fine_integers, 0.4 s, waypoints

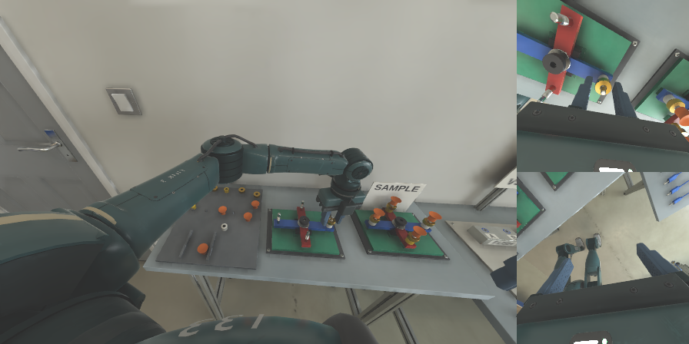R 330 -280 257, 0 0 -100, 0 -100 0, 110. L 502 -28 68, 0 0 -100, 55 -84 0, 35. Base. Camera 108 36 506, 72 33 -61, 42 -91 0
33046,-27952,25735,31411,-27,-3,11000,50169,-2751,6840,30102,8964,-14,3548,0,0,0

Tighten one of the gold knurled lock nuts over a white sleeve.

33081,-27947,25795,31417,-29,6,11000,50203,-2755,6923,26747,16489,0,48,-21,-9,0
